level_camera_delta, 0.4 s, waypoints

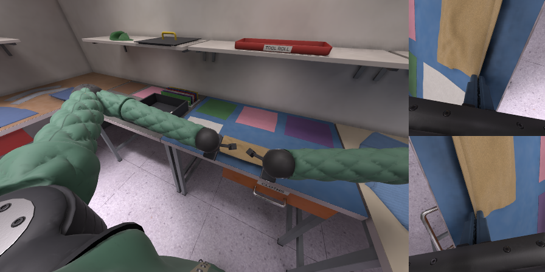R 270 494 360, 25 81 53, 36 -59 73, 2. L 62 492 461, 26 81 53, -35 59 -73, 2. Base. Camera 1273, 0 65 76, 100 0 0

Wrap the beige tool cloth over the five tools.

R501498503500500499512 L502497503500500500512 B500500500
